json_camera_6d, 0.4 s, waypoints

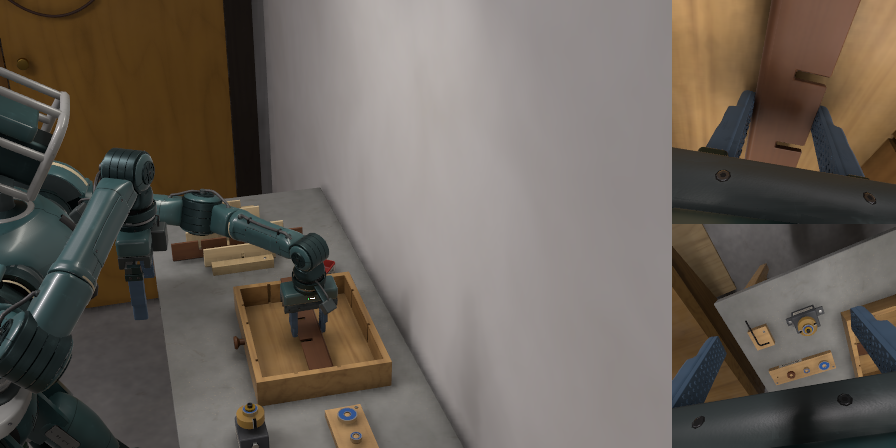R -302 105 1350, 1 88 48, -10 -47 87, 110. L -59 220 1812, -3 79 61, -97 13 -22, 49. Base. Camera 1096, -1 -88 -48
{"right": {"position": [-0.302, 0.105, 1.350], "rotation": [-0.994, 0.058, -0.088, -0.105, -0.473, 0.875], "gripper": 0.110}, "left": {"position": [-0.059, 0.220, 1.812], "rotation": [0.258, 0.598, -0.759, -0.966, 0.135, -0.222], "gripper": 0.049}, "base": [0.000, 0.000, 0.000]}

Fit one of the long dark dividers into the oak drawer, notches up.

{"right": {"position": [-0.295, 0.106, 1.360], "rotation": [-0.996, 0.060, -0.071, -0.092, -0.517, 0.851], "gripper": 0.070}, "left": {"position": [-0.059, 0.173, 1.787], "rotation": [0.254, 0.598, -0.760, -0.967, 0.133, -0.218], "gripper": 0.036}, "base": [0.000, 0.000, 0.000]}
